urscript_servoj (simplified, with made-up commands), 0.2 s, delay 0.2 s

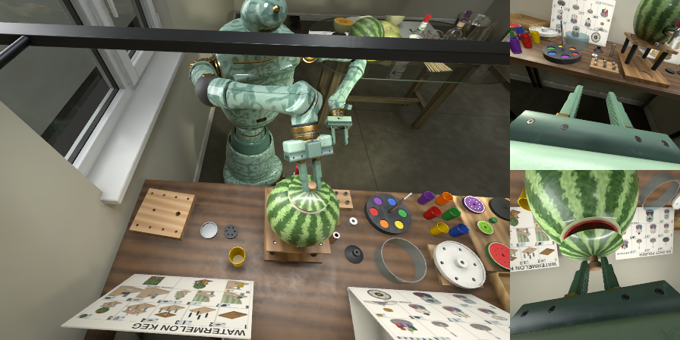R joints 126 13 -96 54 -132 89 -153, 746 -138 377, 69 -12 -71, 17 99 0, 23. L joints 38 81 -64 136 -18 -38 -77, 479 247 95, 87 -39 -32, -42 -91 -2, 44. Torso joints 250. Base. Camera 958 -394 877, -51 23 -83, 40 92 1
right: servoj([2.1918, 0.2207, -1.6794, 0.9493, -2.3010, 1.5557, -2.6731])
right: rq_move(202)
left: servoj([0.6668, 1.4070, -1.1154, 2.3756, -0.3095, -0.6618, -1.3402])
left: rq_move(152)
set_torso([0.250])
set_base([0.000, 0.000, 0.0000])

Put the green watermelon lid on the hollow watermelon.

right: servoj([2.1717, 0.2363, -1.6894, 0.9965, -2.3152, 1.5442, -2.6302])
right: rq_move(225)
set_base([0.000, 0.000, -0.0006])
